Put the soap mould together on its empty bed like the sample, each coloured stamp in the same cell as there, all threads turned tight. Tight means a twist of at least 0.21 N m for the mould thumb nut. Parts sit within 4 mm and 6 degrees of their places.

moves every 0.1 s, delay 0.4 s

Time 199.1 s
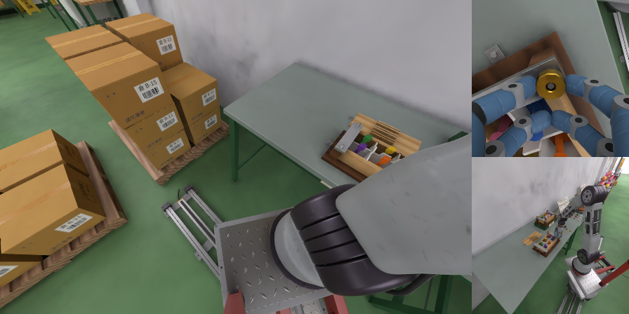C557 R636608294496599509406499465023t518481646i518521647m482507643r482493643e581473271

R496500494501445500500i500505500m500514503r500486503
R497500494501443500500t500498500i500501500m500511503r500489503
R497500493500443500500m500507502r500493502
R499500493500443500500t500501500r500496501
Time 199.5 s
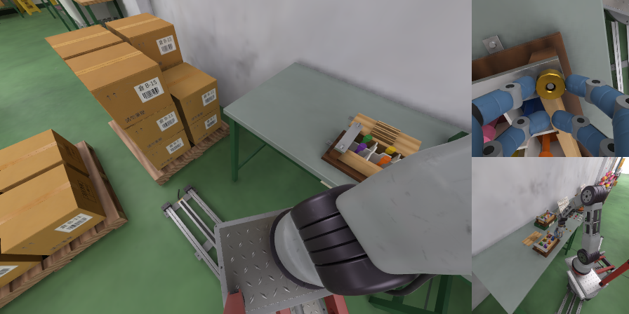C557 R635608294493599509417499444027t518479646i518522647m482509643r482491643e581473270

R501500493500443500500
R502500493500443500500m500501500
R504500493500443500500m500501500
R505500494500443500500
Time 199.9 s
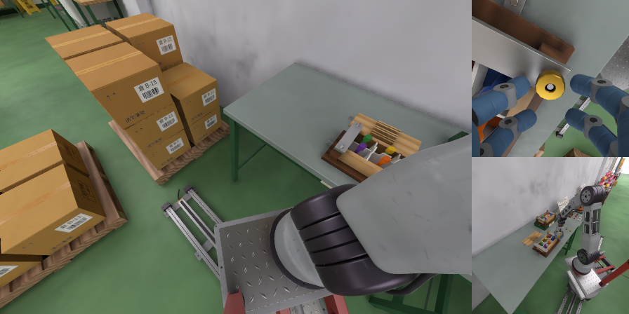C557 R633608291488599502486500401036t518474646i518526647m482523646r482477646e582474271

R506500496500443500500
R507500497500444500500
R507500499500444500500
R507500501500443500500
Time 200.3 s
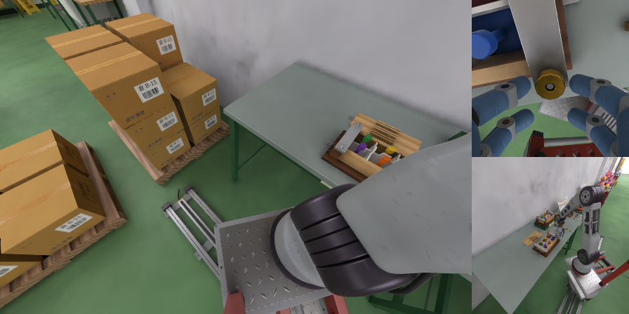C557 R635608287491599491574501432035t518475647i518526647m482525647r482475646e582474273

R508500502500443499500
R507500503500443499500
R505500504500445500500
R505500506500447500500
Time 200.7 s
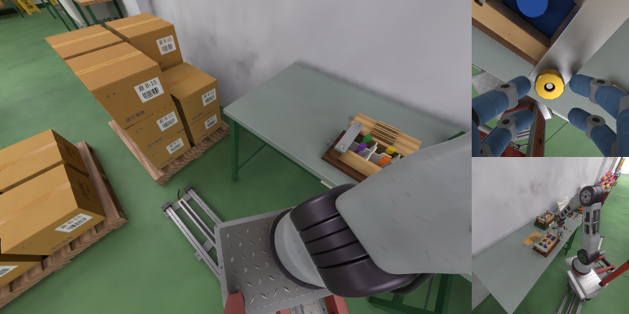C557 R637608286499599488600501500035t518475647i518526647m482525647r482475646e581473273

R504500506500449500500
R502500506500451500500
R500500506500452500500
R499500507500452500500
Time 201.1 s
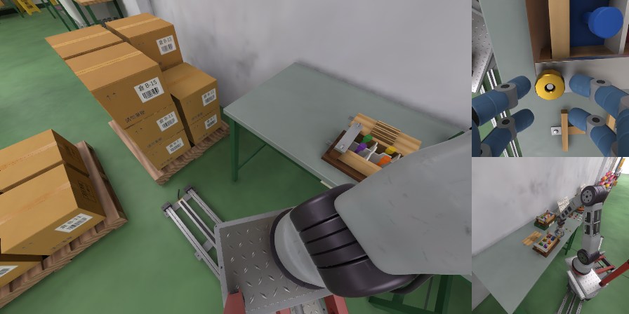C557 R640608287508599492566501575035t518475647i518526647m482525647r482475646e579472272

R498500506500452500500
R497500505500452500500
R497500505500452500500
R496500505500452500500
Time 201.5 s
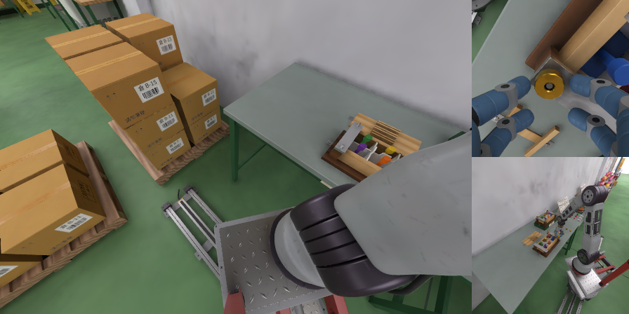C557 R642608290512599500497500600035t518475647i518526647m482525647r482475646e578472271

R494500504500450500500
R494500503500453500500
R497500501500471500500
hold
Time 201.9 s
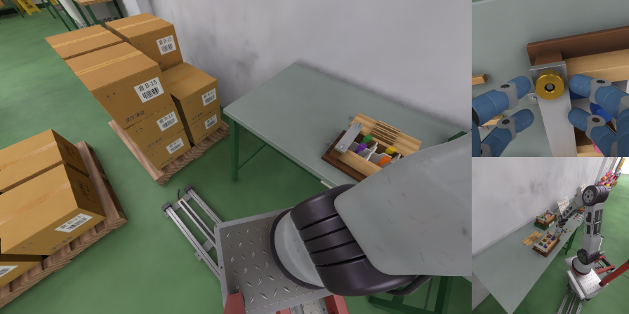C557 R640608293507599509426500567035t518475647i518526647m482525647r482475646e579472270

R500500500
hold
Rt500502500i500498500m500498500r500502500
Rt500506500i500494500m500494500r500505500
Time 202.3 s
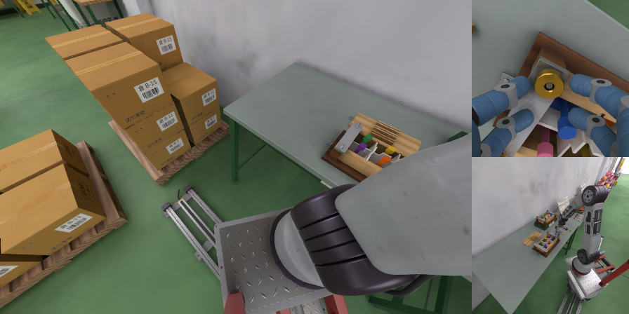C557 R638608294502599512402499520035t518475647i518526647m482525647r482475646e580472270

R500500500500501500500i500491500m500491500r500508500
Rt500505500i500495500m500495500r500504500
R501500500500501500500t500505500i500495500m500495500r500505500
R501500500500502500500t500502499i500498499m500499499r500501499
R500500500500504500500t500508497i500488496m500489496r500510497
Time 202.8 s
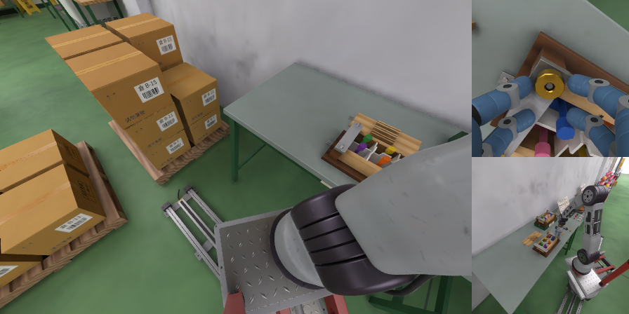C557 R638608294502599512402499520029t518478647i518523647m482522647r482478646e580472270

R501500500500511500500t500513494i500478491m500481492r500518492
R503500499500522500500t500517493i500474489m500478490r500522491
R504500497500535500500m500485493r500516493
R505499496500545500500t500518493i500474489m500488495
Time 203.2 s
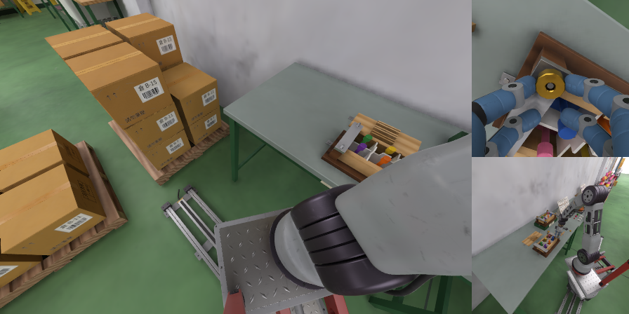C557 R638608294502599512403499523024t518481647i518520647m482517646r482483646e580472270

R505499495500548500500
R504500495500548500500
R502500494500548500500t501517493i500474488
R501500494500548500500
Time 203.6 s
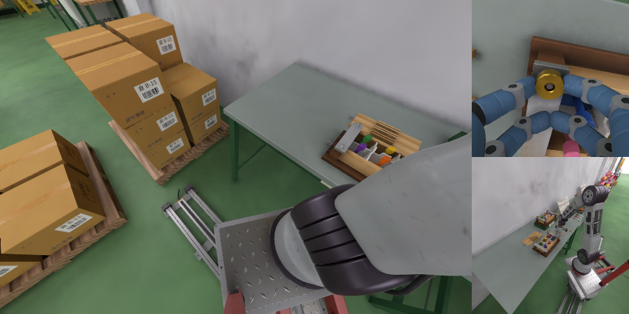C557 R640608294506599510420499559020t518482646i518518646m482505642r482494642e579472270

R500500494500548500500
R499500493500548501500
R498500494500549501500
R496500494499552500500
